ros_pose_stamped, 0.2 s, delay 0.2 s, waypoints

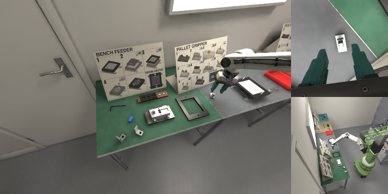R 787 -431 67, 0 0 -100, 60 80 0, 44. Base. Head -22 50. Camera 513 167 574, 59 -23 -77, -37 -93 0
pose: {position: {x: 0.7872, y: -0.4312, z: 0.0674}, orientation: {x: 0.313, y: 0.950, z: 0.001, w: 0.002}}
gripper: {position: 0.0441}
base: {forward: 0.0000, left: 0.0000, turn_left: 0.000}
head: {pan: -0.377, tilt: 0.881}

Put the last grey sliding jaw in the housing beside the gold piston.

pose: {position: {x: 0.7869, y: -0.4268, z: 0.0515}, orientation: {x: 0.313, y: 0.950, z: 0.001, w: 0.002}}
base: {forward: -0.0001, left: 0.0003, turn_left: 0.000}
head: {pan: -0.379, tilt: 0.879}
